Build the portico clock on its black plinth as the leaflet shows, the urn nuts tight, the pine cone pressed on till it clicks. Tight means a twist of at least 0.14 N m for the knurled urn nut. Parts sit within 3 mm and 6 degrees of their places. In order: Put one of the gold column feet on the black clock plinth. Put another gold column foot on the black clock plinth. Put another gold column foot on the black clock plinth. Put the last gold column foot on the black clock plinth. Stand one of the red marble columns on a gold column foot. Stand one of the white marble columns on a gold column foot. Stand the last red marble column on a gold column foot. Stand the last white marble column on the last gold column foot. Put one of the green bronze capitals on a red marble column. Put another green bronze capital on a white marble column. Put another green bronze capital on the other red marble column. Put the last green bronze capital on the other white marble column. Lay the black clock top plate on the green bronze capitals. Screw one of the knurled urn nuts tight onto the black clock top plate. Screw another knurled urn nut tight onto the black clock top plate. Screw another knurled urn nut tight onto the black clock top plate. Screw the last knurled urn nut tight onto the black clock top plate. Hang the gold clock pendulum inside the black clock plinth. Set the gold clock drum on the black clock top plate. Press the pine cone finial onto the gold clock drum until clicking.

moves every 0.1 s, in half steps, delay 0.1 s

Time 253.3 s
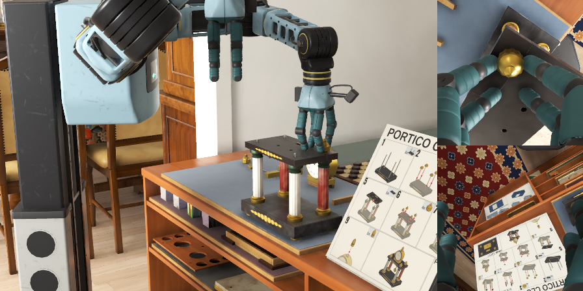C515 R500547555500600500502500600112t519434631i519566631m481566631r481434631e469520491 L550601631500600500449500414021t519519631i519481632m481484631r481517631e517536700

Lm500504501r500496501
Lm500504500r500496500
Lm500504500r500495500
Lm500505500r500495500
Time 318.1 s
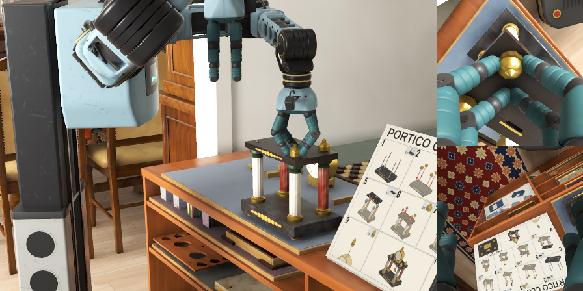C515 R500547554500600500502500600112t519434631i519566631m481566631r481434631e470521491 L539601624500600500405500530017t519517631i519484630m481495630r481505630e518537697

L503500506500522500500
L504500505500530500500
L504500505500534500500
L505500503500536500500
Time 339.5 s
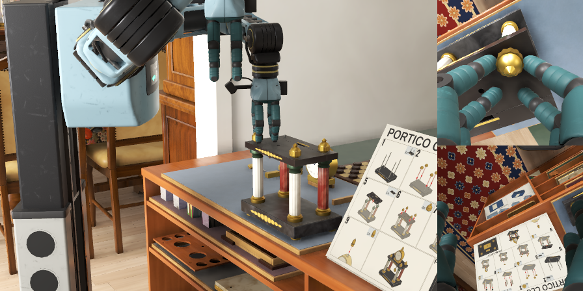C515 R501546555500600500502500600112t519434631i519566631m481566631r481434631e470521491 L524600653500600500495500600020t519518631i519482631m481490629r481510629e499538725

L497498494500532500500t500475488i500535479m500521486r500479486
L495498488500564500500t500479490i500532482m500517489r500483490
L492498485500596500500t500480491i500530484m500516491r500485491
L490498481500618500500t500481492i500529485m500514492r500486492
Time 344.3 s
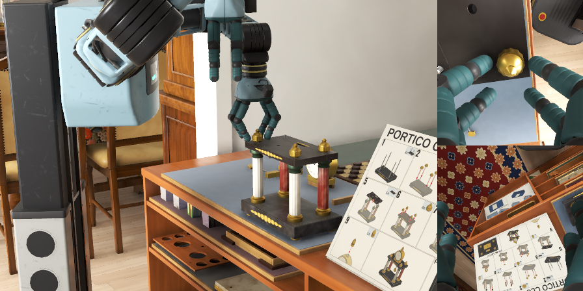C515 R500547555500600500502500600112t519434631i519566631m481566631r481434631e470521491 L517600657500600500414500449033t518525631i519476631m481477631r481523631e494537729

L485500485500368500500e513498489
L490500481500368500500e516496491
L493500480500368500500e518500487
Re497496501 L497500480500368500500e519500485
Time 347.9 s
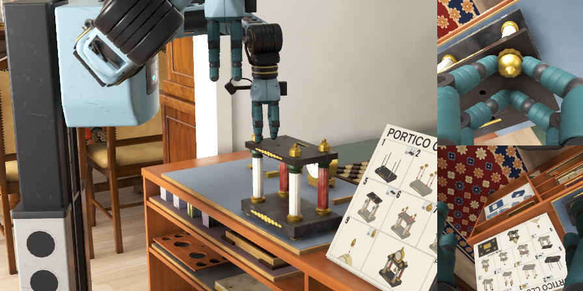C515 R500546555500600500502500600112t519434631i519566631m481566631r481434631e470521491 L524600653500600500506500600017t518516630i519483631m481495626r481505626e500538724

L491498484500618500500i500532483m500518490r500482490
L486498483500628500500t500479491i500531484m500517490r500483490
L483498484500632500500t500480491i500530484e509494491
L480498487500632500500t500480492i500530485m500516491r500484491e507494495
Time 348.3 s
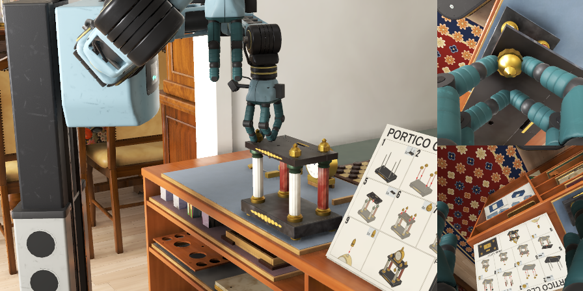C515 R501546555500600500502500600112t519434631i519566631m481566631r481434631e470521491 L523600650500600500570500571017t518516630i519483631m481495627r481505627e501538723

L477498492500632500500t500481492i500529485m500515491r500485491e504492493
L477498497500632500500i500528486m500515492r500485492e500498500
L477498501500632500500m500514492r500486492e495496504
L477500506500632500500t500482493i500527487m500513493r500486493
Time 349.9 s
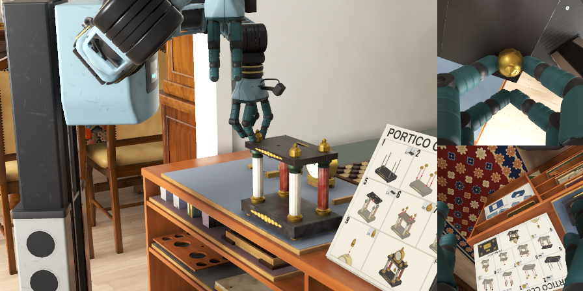C515 R500546555500600500502500600112t519434631i519566631m481566631r481434631e470521491 L517600657499600500422500438018t518517631i519483631m481495627r481506627e494537729

L519498506500632500500
L520498502500634500500i500523489m500510495r500490495
L519500499501634498500
L517500493501634498500e514496491
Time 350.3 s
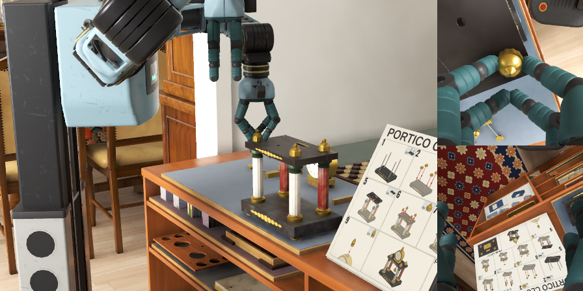C515 R500546555500600500502500600112t519434631i519566631m481566631r481434631e470521491 L520600658499600500401499515018t518517631i519483631m481494627r481506627e494537728

Re503504499 L516498491500630500500e516492488
L513500489500618500500e515492490
L508500489500600500500
L505498491500566500500
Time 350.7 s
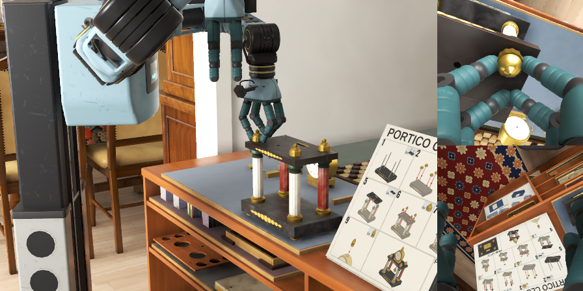C515 R500547555500600500502500600112t519434631i519566631m481566631r481434631e470521491 L523601656500600500439499579018t518516631i519483631m481494627r481506627e497536726

Lt500485494i500523490m500509495
Lr500491495
hold
hold
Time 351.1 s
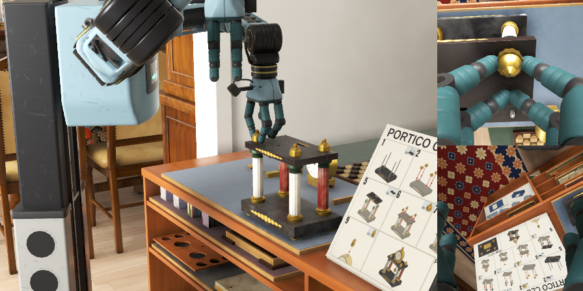C515 R500546555500600500502500600112t519434631i519566631m481566631r481434631e470521491 L524601655500600501457499590018t518516631i519483631m481494627r481506627e498536726

L497498501498496499500t500492498i500512496m500505498r500495498
L497498501498488499500t499500500i500500499m500499500r500499500
L494500506500462500500t500502500i500498500m500498500r500502500
L493500510500432500500t500504500i500496500m500496500r500504500
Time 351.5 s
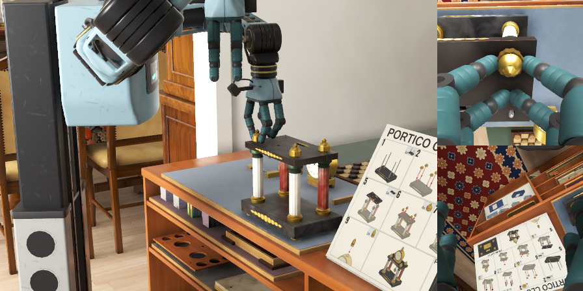C515 R500546555500600500502500600112t519434631i519566631m481566631r481434631e470521491 L524600655500600500449500586021t518518631i519481631m481492627r481507627e497536726

L487500511500402500500t501507500i500494500m500490502r500511502
L483500511500384500500t501507500i500493500m500488503r500513503
L479500509500374500500t500504500i500497500m500488503r500512503e488500509
L477498508500370500500t500501500m500491502r500509502e487496507
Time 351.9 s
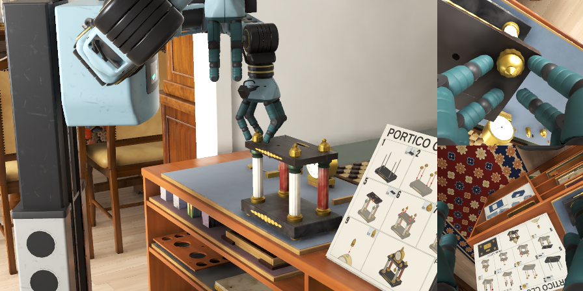C515 R501546555500600500502500600112t519434631i519566631m481566631r481434631e470521491 L521601657500600500407500537035t519525631i519475631m481482630r481518630e495537728

L478498504500368500500t500499500i500501500
L478500499500368500500
L479498493500368500500
L481500490500368500500m500499500r500501500
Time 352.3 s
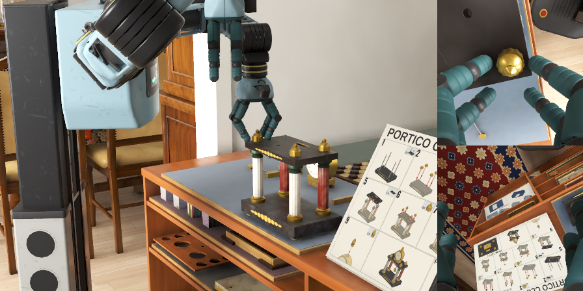C515 R500546555500600500502500600112t519434631i519566631m481566631r481434631e471522492 L518600657500600500409500458033t519524631i519476631m481477631r481523631e493537729

L483500486500368500500e510498494
L485500485500368500500e513496489
L487500482500368500500
L493500480500368500500
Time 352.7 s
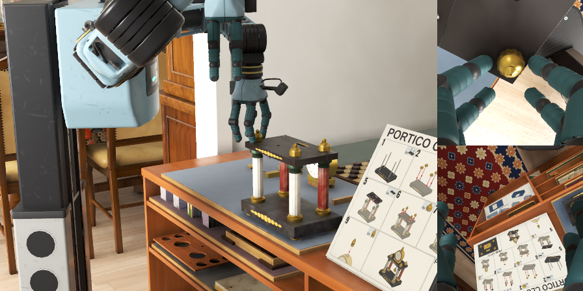C515 R500547555500600500502500600112t519434631i519566631m481566631r481434631e471522491 L515601655500600500468500405033t519524631i519476631m481477631r481524631e495537728

L498498478498368499500
L500498479498368499500
L503500481500368500500
L509500482500370500500e520496484
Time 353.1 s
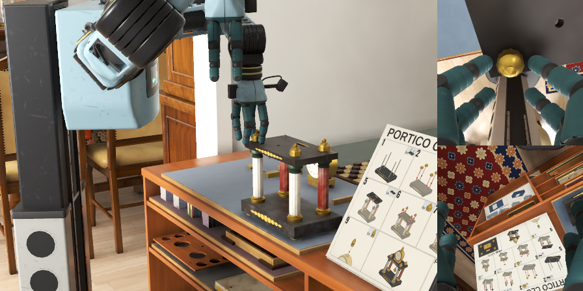C515 R500546555500600500502500600112t519434631i519566631m481566631r481434631e471522492 L515600651500600500547500412033t519524631i519476631m481476631r481524631e499538725

L515500485500368500500
L516500488500368500500
L515500492500368500500
L518498496500370500500
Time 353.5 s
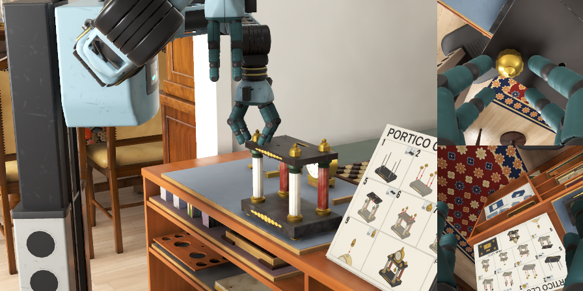C515 R501547555500600500502500600112t519434631i519566631m481566631r481434631e470521491 L518601648500600500596500473033t519524631i519476631m481476631r481524631e501538723

L518498501500368500500e503498499
L518498505500368500500e501496498
L518500510501368498500e499498502
L516498513501368498500e495500504
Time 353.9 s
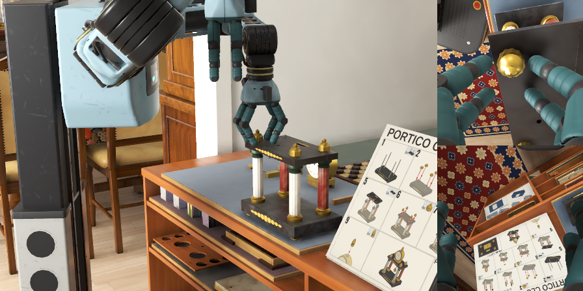C515 R500547555500600500502500600112t519434631i519566631m481566631r481434631e470521491 L522601649500600500586500552033t519524631i519476631m481476631r481524631e502537722

L512500516500368500500
L508500518498372499500
L506500519500382500500
L502498517500400500500
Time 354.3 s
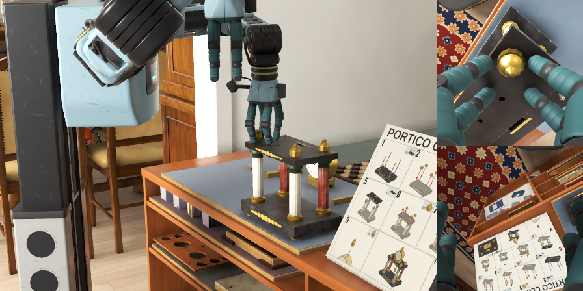C515 R500546555500600500502500600112t519434631i519566631m481566631r481434631e470521491 L524601652500600500524500597033t519524631i519476631m481476631r481524631e500538724

L499498511500436500500
L497498505500470500500
L499500502
hold
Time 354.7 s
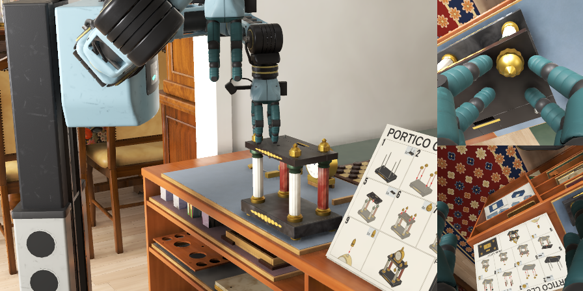C515 R500546555500600500502500600112t519434631i519566631m481566631r481434631e470521491 L524600653500600500496500600033t519524631i519476631m481476631r481524631e499539725

hold
Lt500495500i500505500m500504500r500496500
hold
Lt500495500i500505500r500496500
Lt500495500i500505500m500504500r500496500
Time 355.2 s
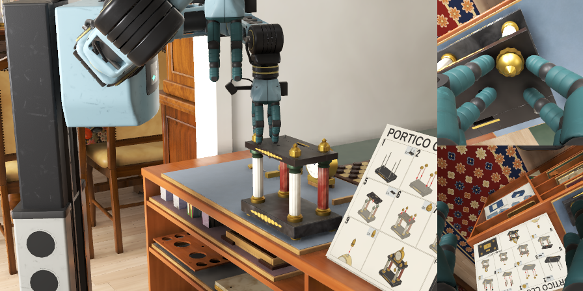C515 R500546555500600500502500600112t519434631i519566631m481566631r481434631e470521491 L525601653500600500496500600025t519520631i519479631m481479631r481521631e499539725

Lt500495500i500505500m500504500r500496500
Lt499500500i500501500r500496501
Lt500498499i500502499m500501500r500499500
Lt500487495i500520492m500516494r500484494
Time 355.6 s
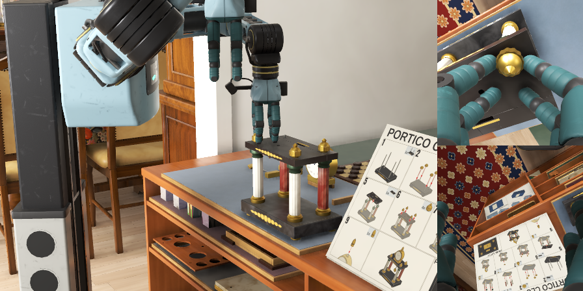C515 R500546555500600500502500600112t519434631i519566631m481566631r481434631e470521491 L524600653500600500496500600023t518519632i519480632m481483631r481516631e499539725

Lt500476489i500535482m500530484r500470483
Lt500472485i500540475m500535477r500465477
L496498498500504500500t500474487i500537478m500522485r500478485
L496498495500532500500t500477490i500533482m500518489r500482489
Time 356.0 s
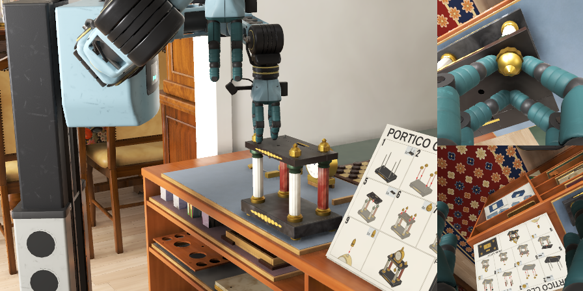C515 R501546555500600500502500600112t519434631i519566631m481566631r481434631e470521491 L525601653500600500496500600018t518517630i519483631m481495626r481505626e499539725

L494498490500564500500t500479491i500532483m500517491r500483490e507494490
L491498484500596500500e512494491
L487498482500618500500i500532484m500516491r500484491e513492489
L484498483500630500500t500480491i500530484m500515491r500485491
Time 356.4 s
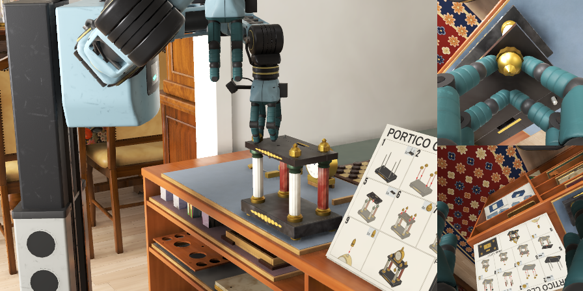C515 R501546555500600500502500600112t519434631i519566631m481566631r481434631e470521491 L524601651500600500545500589018t518517630i519483631m481495627r481505627e501538723

L481498485500634500500t500481492i500529485m500514492r500486492
L476498489501634498500i500528486m500513493r500487493
L476498494501634498500t501482493
L476498498500634500500i499527487m500512493e499496502
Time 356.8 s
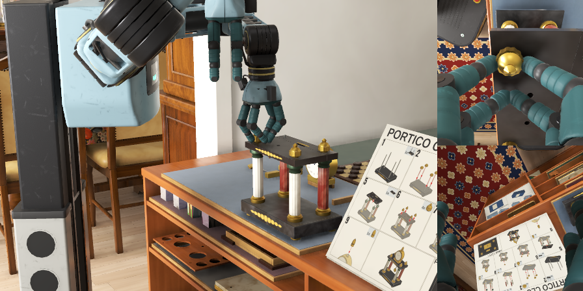C515 R501547554500600500502500600112t519434631i519566631m481566631r481434631e470521491 L521601648501600500596500528019t518517631i519482631m481495627r481505627e502538722

L476498503502634501500i499527487r500488493e497492505
L476500507500634500500e493496505
L478500511500634500500t500482493i499526488m500511494r500488494e490496510
L480498516500634500500t500483493i499526488r500489494
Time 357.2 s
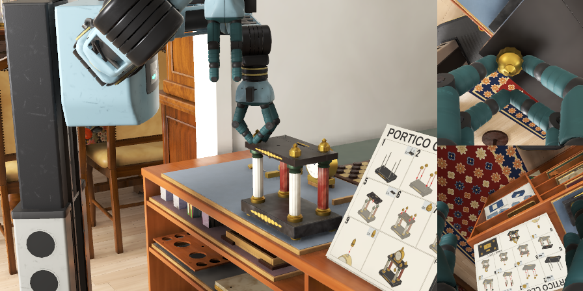C515 R500547554500600500502500600112t519434631i519566631m481566631r481434631e470521491 L517601649500600499586500450019t519517631i519482631m481495627r481506627e501537723

L483498518500634500500i499526488
L489500521501632498500i499526488
L492500523501632498500
L498498524501634498500
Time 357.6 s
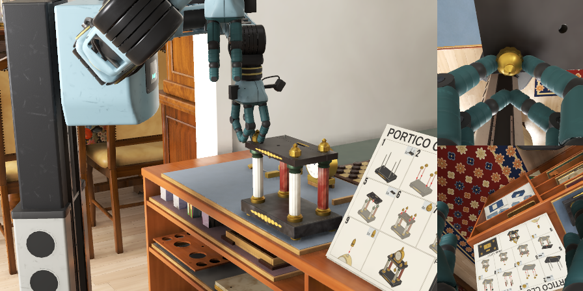C515 R500546555500600500502500600112t519434631i519566631m481566631r481434631e470521491 L515601652500600500523500403019t519517631i519482631m481495627r481506627e498537726

Re499500502 L501498523500634500500e481494515
L506498522500634500500e483496514
Re502504501 L509498521500634500500e485494510
L514500517501634498500
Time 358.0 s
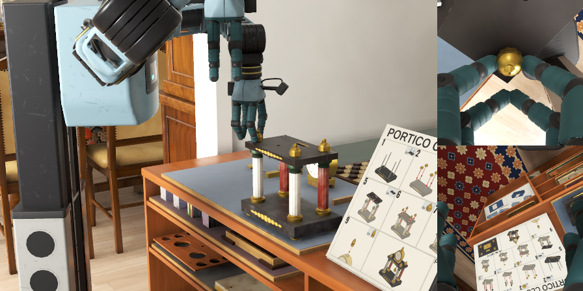C515 R500546555500600500502500600112t519434631i519566631m481566631r481434631e470520491 L515601656499600500445499417019t519517631i519482631m481495627r481506627e494537728

L517500514501634498500
L519498510500634500500
L519498506500634500500
L521498500500634500500e507494495
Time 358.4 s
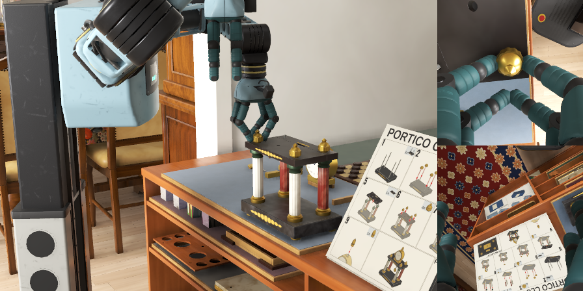C515 R500546555500600500502500600112t519434631i519566631m481566631r481434631e470521491 L519601658499600500401499484019t519517631i519482631m481495627r481506627e493537729

L521498495501634498500e512492491
L518498492501634498500e515492490
L516498488500632500500e516496488
L512498486500620500500e517496484
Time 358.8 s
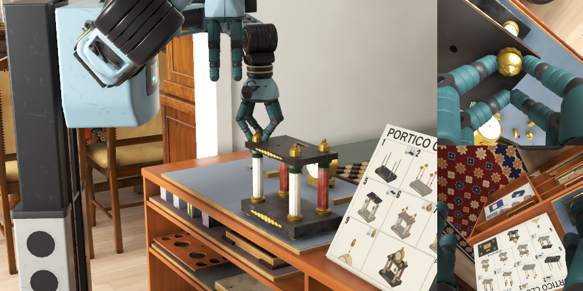C515 R501546555500600500502500600112t519434631i519566631m481566631r481434631e470521491 L523601657500600500420500560019t519517631i519482631m481495627r481506627e496536727

L508498486500602500500
L503498490500566500500
hold
hold
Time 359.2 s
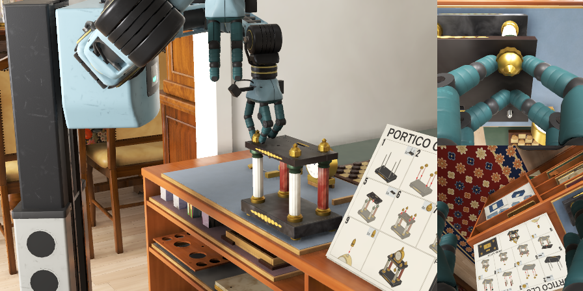C515 R501546555500600500502500600112t519434631i519566631m481566631r481434631e470521491 L524601655500600500456500590019t519517631i519482631m481495627r481506627e497536726

L496498498500504500500
hold
hold
L496498500500496500500t500487496i500520492m500508496r500492496
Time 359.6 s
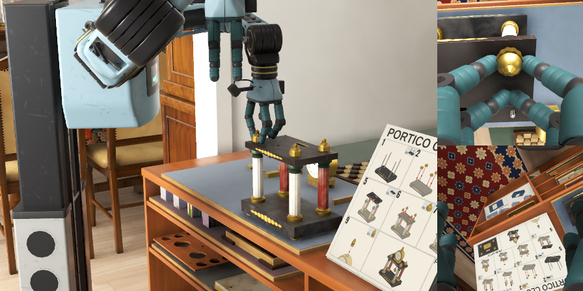C515 R501546555500600500502500600112t519434631i519566631m481566631r481434631e470521491 L524601655500600500457500590019t519517631i519482631m481495627r481506627e497536726

L496498500500488500500t500496499i500507498m500503499r500497499
L494498503500462500500t500501500i500499500m500499500r500501500
L491500509500432500500t500503500i500497500m500497500r500503500
L487500511500402500500t500505500i500495500m500495500r500505500
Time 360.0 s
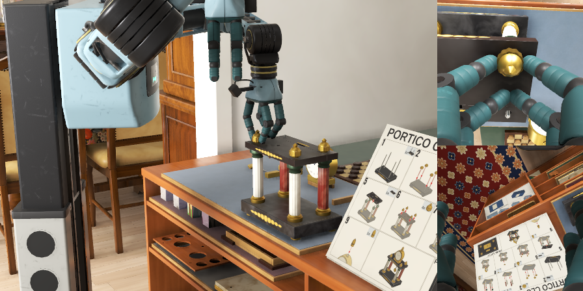C515 R500546555500600500502500600112t519434631i519566631m481566631r481434631e470521491 L523601656500600500440500580023t519519631i519481631m481493627r481508627e497536727

L484500512500382500500t500507500i500493500m500488502r500512502
L481498510500374500500t500504500i500496500m500487503r500513503e487500511
L477500508500370500500t500501500m500488503r500511503e486496509
L478500504500368500500r500507502
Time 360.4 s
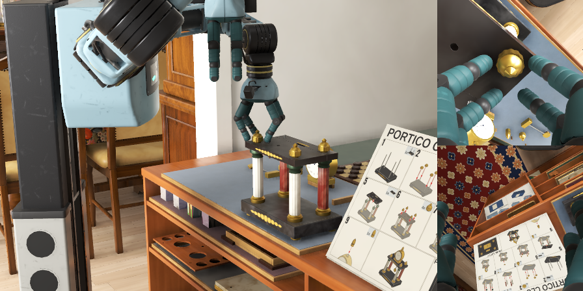C515 R501546555500600500502500600112t519434631i519566631m481566631r481434631e470521491 L521601658500600500402500518033t519525631i519475631m481481630r481519630e494536729

L476500498500368500500m500495501r500504501
L479498493500368500500r500503501
L481500490500368500500
L483500486500368500500
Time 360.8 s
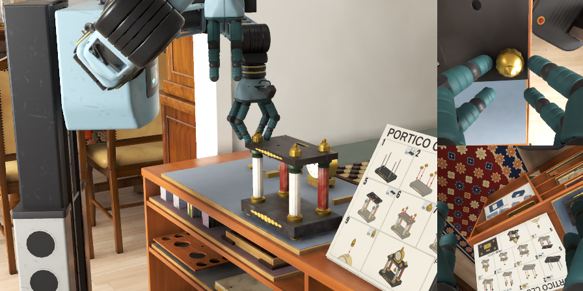C515 R500546555500600500502500600112t519434631i519566631m481566631r481434631e470522492 L517601657500600500420500441032t519524631i519476631m481477631r481523631e494537729

L485498485500368500500e513496489
L487498482500368500500
L493500480500368500500
L498500478500368500500
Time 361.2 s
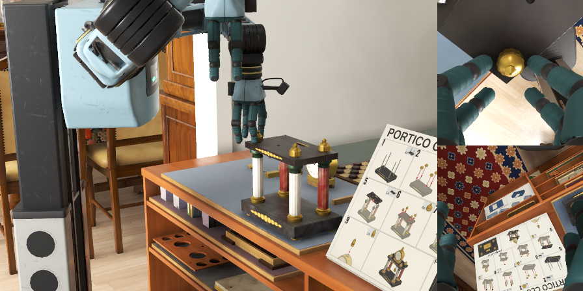C515 R500546555500600500502500600112t519434631i519566631m481566631r481434631e470521491 L515601654500600500488500401032t519524631i519476631m481476631r481524631e496537727

L502500480500370500500
L505498482500370500500e519498481
L509500484500368500500e518496483
L512498486500368500500
